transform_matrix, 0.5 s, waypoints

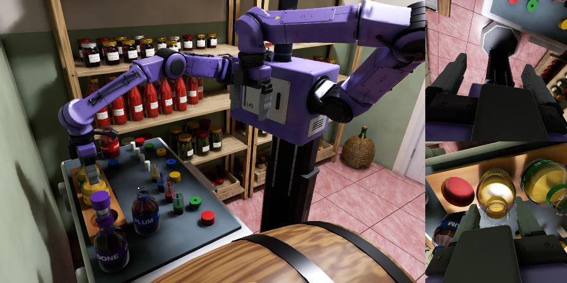R 673 -233 1006, 0 0 -100, -17 -99 0, 60. L 321 102 1238, 0 0 -100, 0 -100 0, 94. Base. Camera 869 583 1522, -58 -67 -47, -75 66 0
right matrix: 0.985 -0.172 -0.003 0.673 -0.172 -0.985 0.000 -0.233 -0.003 0.001 -1.000 1.006; gripper: 0.060
left matrix: 1.000 0.000 0.000 0.321 0.000 -1.000 -0.001 0.102 0.000 0.001 -1.000 1.238; gripper: 0.094
base: 0.000 0.000 0.000

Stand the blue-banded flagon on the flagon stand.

right matrix: 0.989 -0.147 -0.003 0.662 -0.147 -0.989 0.000 -0.209 -0.003 0.000 -1.000 1.073
left matrix: 1.000 0.001 0.000 0.321 0.001 -1.000 -0.001 0.102 0.000 0.001 -1.000 1.238
